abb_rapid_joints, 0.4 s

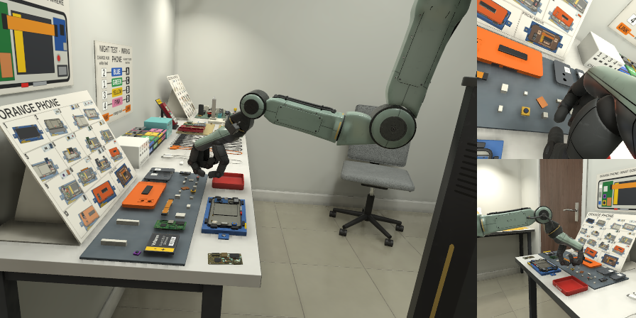R joints -43 2 97 -5 -62 10, 460 354 46, -1 1 -100, 83 55 0, 1, tips 22 41 129, 25 71 131, 8 52 89, -13 48 80. Torso joints 700. Base. Camera -387 771 376, 82 -50 -27, -50 -86 8
MoveAbsJ [-42.6,2.0,97.0,-5.3,-62.4,10.0], vmax, fine, tool0;
g_MoveTo 1.0;
Set_thumb [22.3,41.4,128.5];
Set_index [24.6,70.6,130.6];
Set_middle [7.8,52.3,89.4];
Set_ring [-13.4,48.3,79.7];
Set_torso [700.1];
Set_base [0.0,0.0,0.0];

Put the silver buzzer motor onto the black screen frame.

MoveAbsJ [-35.4,5.7,92.6,10.9,-63.1,-17.0], vmax, fine, tool0;
g_MoveTo 1.4;
Set_thumb [22.4,41.5,128.5];
Set_index [24.5,70.6,130.6];
Set_middle [7.7,52.4,89.6];
Set_ring [-13.4,48.3,79.8];
